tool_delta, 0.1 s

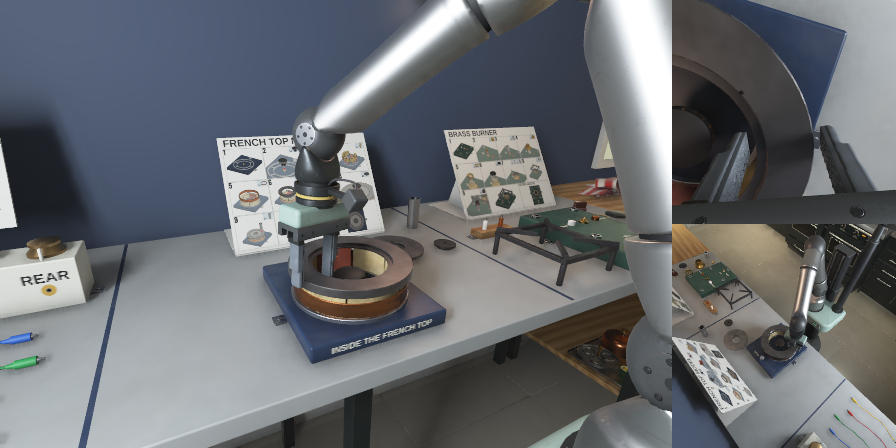R -35 279 527, -5 100 -5, -71 -7 -71, 55. Base. Camera 1236, 0 34 94, 100 -1 0

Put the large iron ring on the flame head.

R500500499500500500505 B500500500
